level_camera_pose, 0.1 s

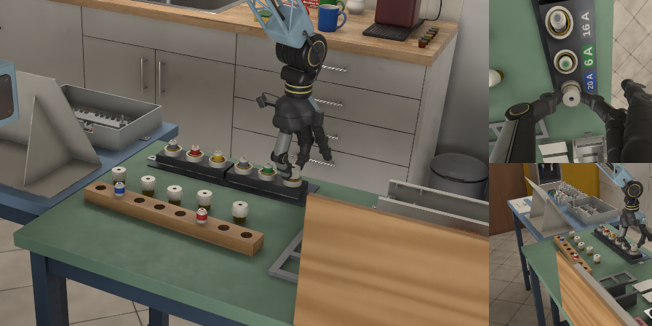R 147 669 1416, 2 100 3, 60 -4 80, 27, tips 0 -25 175, 30 99 174, 0 26 178, -30 105 172. Camera 742, 2 43 90, 100 -5 0
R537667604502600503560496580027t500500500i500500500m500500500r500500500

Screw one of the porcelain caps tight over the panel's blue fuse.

R537667605503600502587496548013t500516494i500496502m500475491r500503498
